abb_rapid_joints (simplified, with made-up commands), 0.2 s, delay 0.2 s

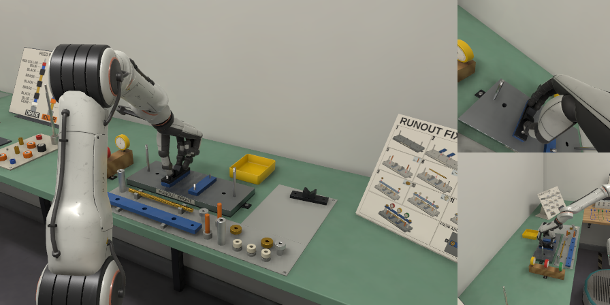R joints -25 17 102 -39 36 39, 662 248 44, 0 2 -100, 100 -2 0, 41, tips 21 36 176, 33 98 178, 9 98 178, -14 60 81, -32 59 73. Torso joints 373. Base. Camera -307 -487 651, 79 45 -42, 49 -87 0
MoveAbsJ [-25.5,16.9,101.8,-39.1,35.5,39.5], v10, fine, tool0;
g_MoveTo 40.6;
Set_thumb [20.8,36.2,176.0];
Set_index [33.4,98.2,178.3];
Set_middle [9.2,98.0,177.7];
Set_ring [-13.8,59.7,80.9];
Set_little [-31.5,58.9,73.3];
Set_torso [373.1];
Set_base [0.0,0.0,0.0];

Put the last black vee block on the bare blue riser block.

MoveAbsJ [-24.6,15.3,99.8,-39.3,40.5,38.0], v150, fine, tool0;
g_MoveTo 48.9;
Set_thumb [21.8,30.0,176.5];
Set_index [33.2,100.9,178.3];
Set_middle [9.2,99.9,177.7];
Set_ring [-13.7,56.3,89.3];
Set_little [-30.2,56.2,79.0];
Set_base [0.0,-0.1,0.0];
